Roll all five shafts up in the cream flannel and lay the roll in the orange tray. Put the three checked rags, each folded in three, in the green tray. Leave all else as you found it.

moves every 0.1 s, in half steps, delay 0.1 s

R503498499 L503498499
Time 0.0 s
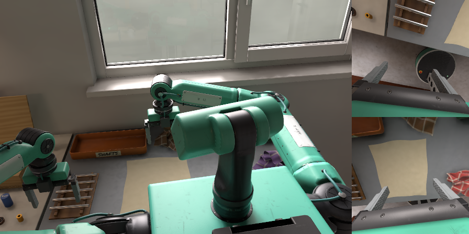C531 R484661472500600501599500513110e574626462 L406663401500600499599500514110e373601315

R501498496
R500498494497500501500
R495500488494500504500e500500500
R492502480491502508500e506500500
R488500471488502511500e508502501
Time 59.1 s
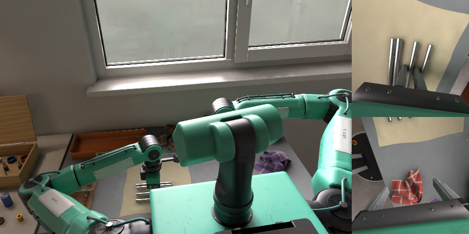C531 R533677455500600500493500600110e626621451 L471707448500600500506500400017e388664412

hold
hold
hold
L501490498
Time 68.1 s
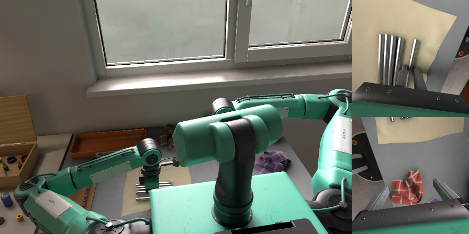C531 R533677455500600500493500600110e626622451 L471706442500600500506500400016e385664409

L495474496
L487476494500500500505
L475476488
L458476480500500500505
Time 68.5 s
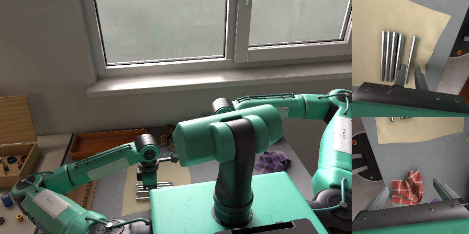C531 R533677455500600500493500600110e626622451 L469701441500600500506500400021e384661409

L443476473
L436476471500500500504
L443480473
L456488480
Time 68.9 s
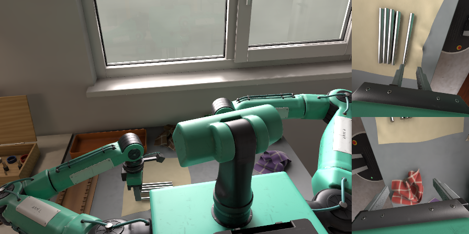C531 R533677454500600500493500600110e626622451 L456696436500600500506500400030e376658398

L476494488
hold
hold
hold
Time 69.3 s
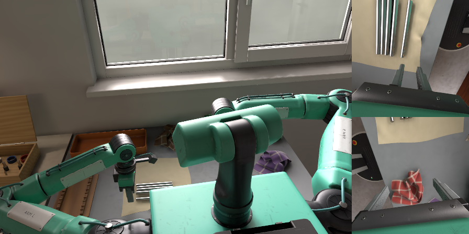C531 R533677455500600500493500600110e626622451 L452695434500600500506500400030e372656391

hold
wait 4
R485504487500500500487 L499500497
R465510472500500500464 L499500496500500500496
R444518459 L498500493
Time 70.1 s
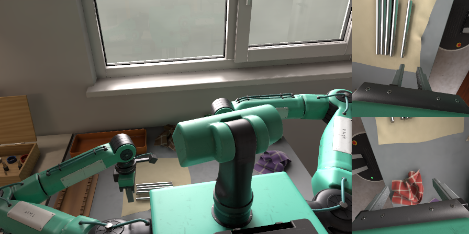C531 R532677454500600500493500600098e624622452 L452695434500600500506500400030e372656391

R432522451500502500476 L498500493500502500494
R432524451 L498502493
R436526452500500500484e422500521 L498504493e496496494
R441528456 L500506494
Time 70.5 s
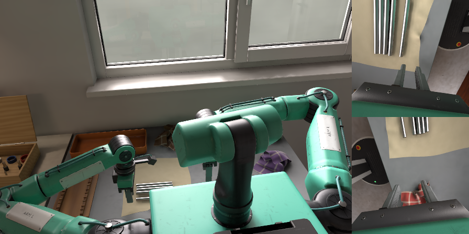C531 R518682444501600500494500600053e609622458 L451695433500600500505500400024e371656390

R445526461501500503490 L500506494
R453528468 L500506494
R462528475 L497506495502500501497
R469528480500502500500 L497508495
